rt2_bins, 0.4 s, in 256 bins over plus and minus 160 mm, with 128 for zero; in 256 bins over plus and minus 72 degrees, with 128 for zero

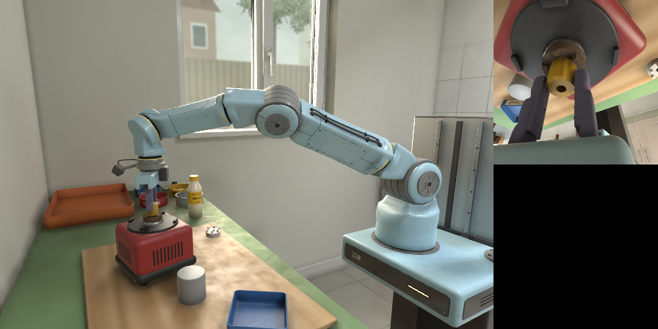R 677 -283 1038, 1 0 -100, -37 -93 -1, 27. Base. Camera 787 510 1277, -43 -88 -18, -90 44 -1

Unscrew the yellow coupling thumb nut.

0 134 128 131 127 129 186 255 128 128 128
